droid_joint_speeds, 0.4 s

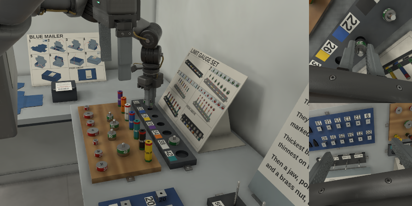R joints 134 27 -89 142 -68 39 -146, 312 -155 386, 0 0 -100, 0 100 0, 110. L joints 88 31 -121 63 -60 12 60, 613 375 39, 0 0 -100, 91 42 0, 21. Torso joints 842. Base. Camera 172 -652 540, 37 83 -41, 92 -40 3

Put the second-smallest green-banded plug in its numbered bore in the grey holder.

[0.00, 0.00, 0.00, 0.00, 0.00, 0.00, 0.00, 0.00, -0.05, -0.02, 0.00, -0.05, 0.03, 0.00, -0.01, 1.00, 0.000, 0.000, 0.000, 0.000]
